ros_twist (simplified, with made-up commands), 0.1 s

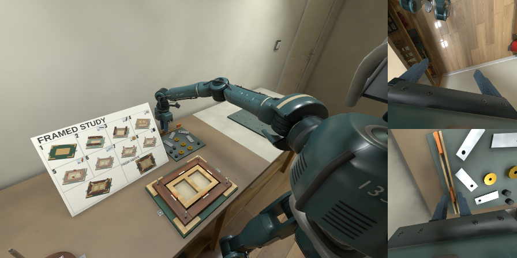R 424 -666 851, -1 -1 -100, -50 87 0, 24. L 349 290 1057, 0 0 -100, 0 100 0, 110. Base. Camera 466 165 1432, -21 -79 -57, -98 21 6

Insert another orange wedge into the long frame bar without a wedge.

right_twist: {linear: {x: -0.004, y: -0.003, z: -0.026}, angular: {x: 0.00, y: 0.00, z: 0.00}}
right_gripper: {position: 0.024}
left_twist: {linear: {x: 0.000, y: 0.000, z: 0.000}, angular: {x: 0.00, y: 0.00, z: 0.00}}
left_gripper: {position: 0.110}
cmd_vel: {linear: {x: 0.000, y: 0.000}, angular: {z: 0.00}}
